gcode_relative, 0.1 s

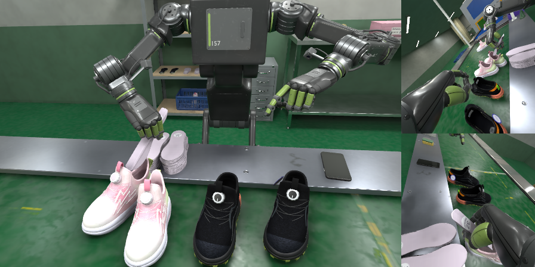R 477 -191 145, -27 9 -96, 62 78 -11, 0, tips 17 39 121, 17 52 123, 7 46 62, -11 43 56, -22 42 51. L 500 173 227, 20 -28 -94, -54 77 -34, 0, tips 33 -78 95, 29 -110 122, 5 -40 64, -10 -38 59, -22 -38 54. Camera 1147 40 513, -88 -13 -46, -13 99 -3

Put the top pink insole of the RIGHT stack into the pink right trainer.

T1 G91 G1 X2.3 Y-0.8 Z-3.6 A0.2 B0.5 C0.0 S0.0
T1 M100 (thumb) 0.6 -1.6 0.7
T1 M100 (index) 0.2 1.3 1.1
